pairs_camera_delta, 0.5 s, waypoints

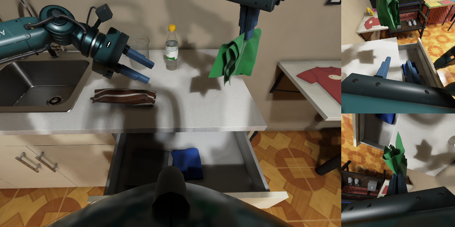R 178 -190 379, 26 48 84, -61 -59 53, 3. L -64 -112 431, 85 37 39, -20 89 -41, 41. Base. Head 0 48. Camera 1402, 0 -67 -74

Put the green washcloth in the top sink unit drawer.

R: position x=-35 y=-20 z=+6 rotation rx=+0.3 ry=+7.6 rz=+9.0 grip=+1 | L: position x=+7 y=-25 z=-2 rotation rx=-9.0 ry=-0.8 rz=-16.3 | base forward=+0 left=+0 turn_left=+0.0 | head pan=+0.3 tilt=-0.9
